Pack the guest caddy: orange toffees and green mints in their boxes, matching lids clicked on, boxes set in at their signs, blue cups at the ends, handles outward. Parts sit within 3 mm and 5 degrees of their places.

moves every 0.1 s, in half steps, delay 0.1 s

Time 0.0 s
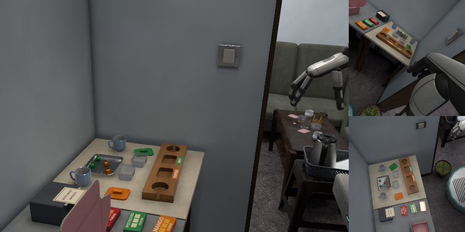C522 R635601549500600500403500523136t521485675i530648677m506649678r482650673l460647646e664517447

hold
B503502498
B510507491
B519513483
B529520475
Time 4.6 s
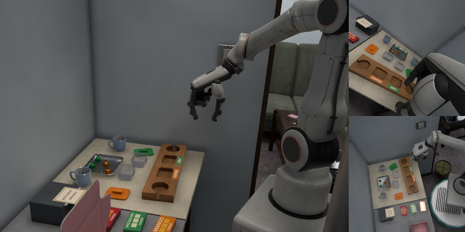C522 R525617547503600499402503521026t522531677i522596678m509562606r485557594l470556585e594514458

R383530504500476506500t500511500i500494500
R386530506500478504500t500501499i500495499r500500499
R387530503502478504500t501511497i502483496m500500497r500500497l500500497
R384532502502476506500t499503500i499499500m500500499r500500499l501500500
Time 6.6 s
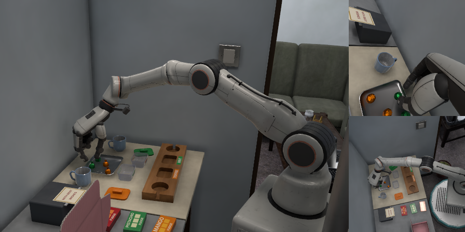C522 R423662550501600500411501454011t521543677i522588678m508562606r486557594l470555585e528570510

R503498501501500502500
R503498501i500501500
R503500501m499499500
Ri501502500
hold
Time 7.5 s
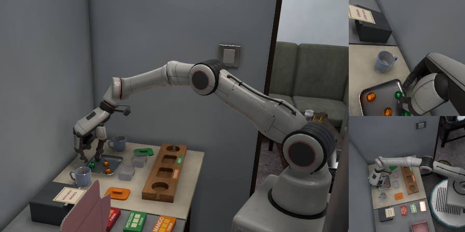C522 R423662551500600500411500454011t521543677i525589678m507562606r486557594l470555585e528569510

hold
Rm499500499
R504502498
R503512497
R503518497t500505500i500499500
R504518498
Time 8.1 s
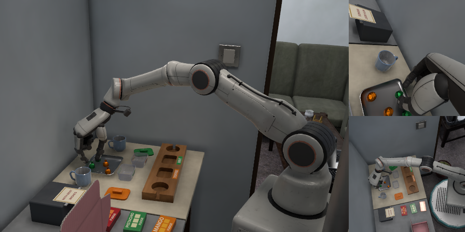C522 R424665550500600500411500454010t521544677i525589678m506562606r486557594l470555585e528570510

R504510498t500505500m499499500
R502502499t500504500i501499500
Rt500504500m499500500
R502498499t500504500m499500500
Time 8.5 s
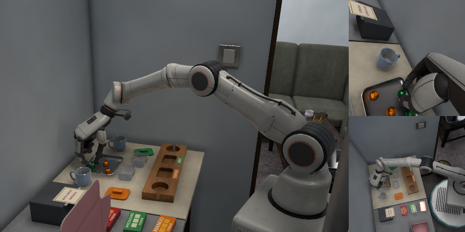C522 R424666550500600500411500454004t522550677i526587678m505562606r486557594l470555585e528570510

Rt500504500
Rt500504500m499500500
Rt499504500m499500500
Rt499504500i500504501
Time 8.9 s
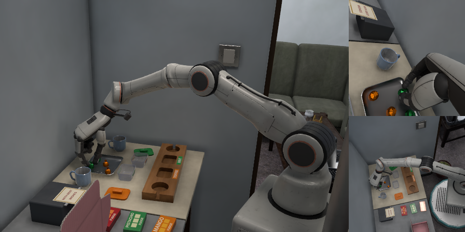C522 R424667550500600500411500454000t522555677i527587678m505562606r486557594l470555585e528570510

Rt500504500m499500500
Rt501502499i500499500m500500499r500500499l500500499
Rt501502499i499496499m501500496r500500496l500500497
Rt500501500i498497500m502500500r500500499l500500499
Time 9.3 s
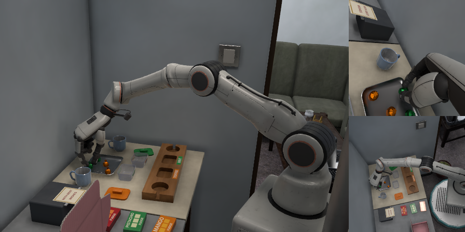C522 R424667550500600500411500454000t522558676i527588678m504562605r486557594l470556584e528570510

Rt500502499i497500499m502500500
Rt500503499i498500499m502500498r500501498l501501498
Rt500504499i498498499m501500495r500501496l501501497
Rr500500496l501501496
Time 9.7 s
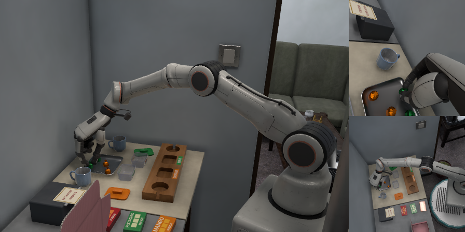C522 R424667550500600500411500454000t521559676i525588677m507562603r486557591l470556582e528570510

R502494499m501500496r500501496l500500497
R506474498500498500500m501500497l500500498
R513452495t500502499
R537444485500496500500t499502499i499497499m501500499
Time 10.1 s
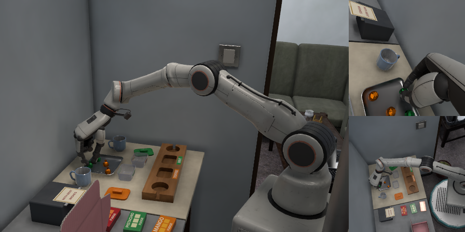C522 R424663550500600500411500454000t521559676i523588678m508562598r486558587l469557579e529567509

R562450472500494500500
R586464463500494500500
R601480457499492498500
R608496452497490499500
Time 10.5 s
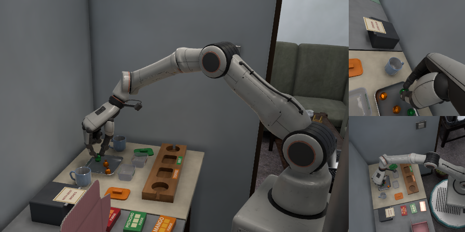C522 R439654543499600501413500450000t520559676i522587677m509562597r486558587l469557578e540547503

R604502453497492497500
R582510462498494496500
R554514474
R530514488
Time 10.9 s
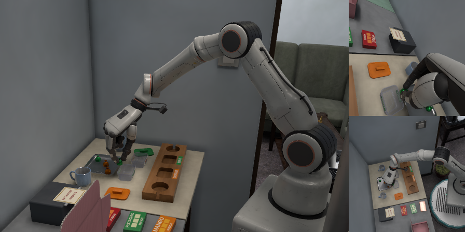C522 R458656535499600501416500446000t520559676i522587677m509562597r486558587l469557578e549537499

R511504495497498497500
hold
hold
R505512496
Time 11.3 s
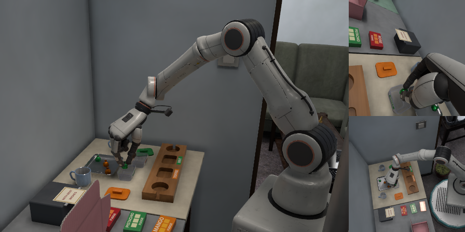C522 R460657534500600500416500445000t520559676i522587677m509562597r486558587l469557578e549537499

R508526493
R507534495
R504534498
R502526499
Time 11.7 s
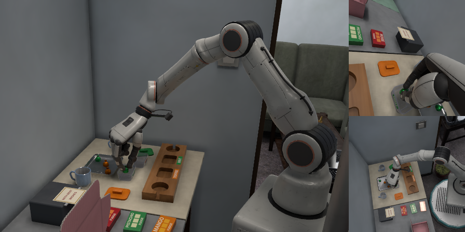C522 R461664533501600500417500445000t520559676i522587677m509562597r486558587l469557578e547539501

R502516499i500498500
R502506499t500501500i500499500
R502502499t500499500i500501500
hold
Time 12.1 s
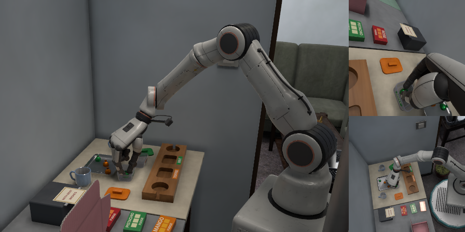C522 R461666533500600500417500445000t520559676i522588678m509562597r486558587l469557578e546540501

hold
hold
hold
R502478499
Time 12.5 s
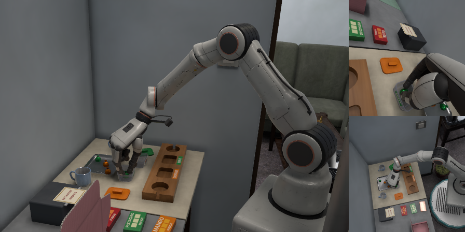C522 R461666533500600500417500445000t520558676i522588678m509562597r486558587l469557578e546540501

R499460503t500498500i500502500
R483460516501502502500t500491500i499506500m500500502r500499502l500500502
R463474532500506500500t501487500i499506500m500499504r500500503
R443486551499508498500t501489500i499503500m500499505r500498504l500500502
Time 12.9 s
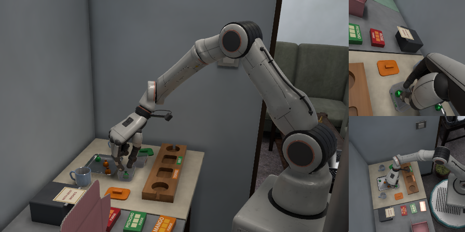C522 R458660535500600500416500446003t520553676i522592678m509562599r486558588l469557579e546540501

R427492564500508500500i499500500m499499504r500500503l500500502
R424500568501510502500i500498500m499500503r500500503l500500502
R428506562501510502500t501499501i500496501m500501503r500500503l501500502
R447512545i500496500l501500502
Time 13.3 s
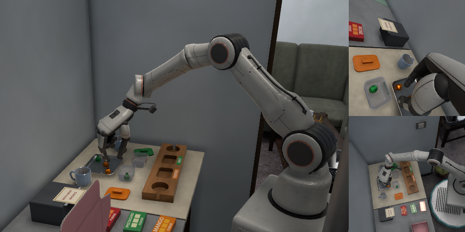C522 R443659549501600499412501452012t521544676i522593678m509561603r486557592l469557582e538554509

R468516528503504503500
R488510513l500499501
hold
Rl501499501
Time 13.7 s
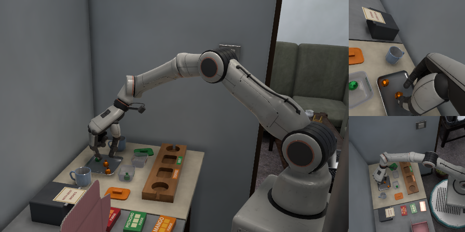C522 R437662554501600500411501454011t521544677i522590678m509562605r486557594l469556584e535560511

hold
R500500500
R500512500
R502524499t500504499i500498500
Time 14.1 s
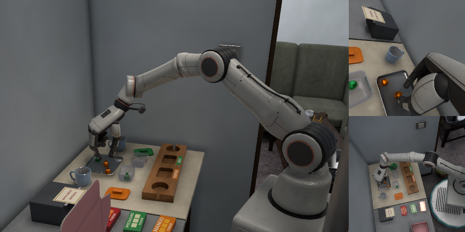C522 R436662554500600501411500454011t521544677i522590678m509562605r486557594l470555585e535560511

R502524499t500506499i500496500
R502514499
Rt500504500i500496500
R502502499i501496500
